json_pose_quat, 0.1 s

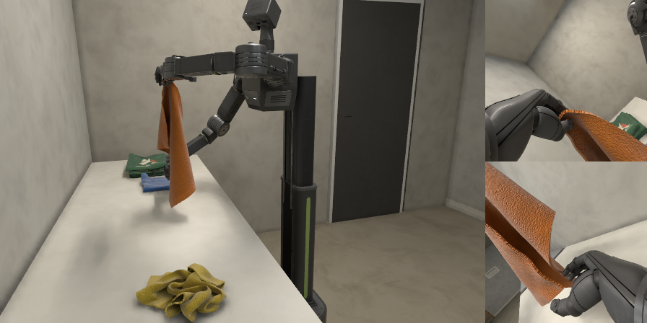R 461 -32 972, -47 87 -14, 88 48 0, 40, tips 12 13 105, 18 66 105, 3 66 105, -11 66 102, -23 68 92. L 494 47 1352, 17 -70 -70, -1 71 -71, 0, tips 15 -40 102, 18 -52 107, 5 -47 105, -10 -42 102, -23 -44 92. Base. Camera 587 1440 1372, -27 -93 -24, -96 28 -2
{"right": {"position": [0.461, -0.032, 0.972], "rotation": [0.565, -0.386, -0.648, -0.335], "gripper": 0.040, "thumb": [0.012, 0.013, 0.105], "index": [0.018, 0.066, 0.105], "middle": [0.003, 0.066, 0.105], "ring": [-0.011, 0.066, 0.102], "little": [-0.023, 0.068, 0.092]}, "left": {"position": [0.494, 0.047, 1.352], "rotation": [0.079, -0.037, 0.921, -0.381], "gripper": 0.000, "thumb": [0.015, -0.040, 0.102], "index": [0.018, -0.052, 0.107], "middle": [0.005, -0.047, 0.105], "ring": [-0.010, -0.042, 0.102], "little": [-0.023, -0.044, 0.092]}, "base": [0.000, 0.000, 0.000]}

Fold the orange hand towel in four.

{"right": {"position": [0.455, -0.021, 0.970], "rotation": [0.563, -0.389, -0.646, -0.337], "thumb": [0.012, 0.014, 0.105]}, "left": {"thumb": [0.018, -0.071, 0.080], "index": [0.017, -0.025, 0.094], "middle": [0.004, -0.036, 0.099]}}
